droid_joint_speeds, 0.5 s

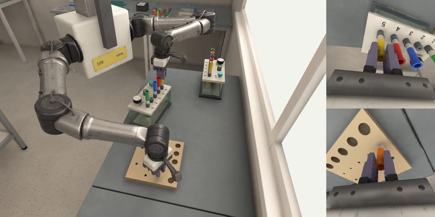R joints 87 32 -97 69 -89 81 -143, 648 -236 79, 0 0 -100, 1 -100 0, 15. L joints 98 34 -88 130 100 -91 -59, 362 92 205, 0 0 -100, 43 -90 0, 15. Torso joints 322. Base. Camera 928 -518 739, -50 55 -67, 74 68 1

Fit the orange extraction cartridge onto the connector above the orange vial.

[0.00, 0.00, 0.00, 0.00, 0.00, 0.00, 0.00, 0.87, -0.01, 0.00, 0.00, 0.00, -0.01, 0.00, 0.01, 0.68, 0.000, 0.000, 0.000, 0.000]
